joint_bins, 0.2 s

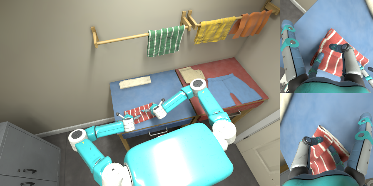R joints 78 32 -90 116 39 -88 -64, 442 -83 831, 58 -6 -81, -80 14 -58, 24, tips 0 -19 123, 92 0 112, 0 18 123, -90 0 114. L joints 64 45 -80 126 31 -85 -91, 434 128 833, 58 -6 -81, 80 -13 58, 23, tips 0 19 123, 92 0 112, 0 -18 123, -89 0 114. Torso joints 409. Base. Camera -52 158 1868, 54 -16 -83, -34 -94 -5

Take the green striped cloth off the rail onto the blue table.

129 130 130 129 133 130 126 63 128 130 128 128 128 128 128 127 127 128 128 127 130 128 129 127 135 127 126 63 128 127 128 129 128 127 128 130 128 128 128 128 128 128 128 128
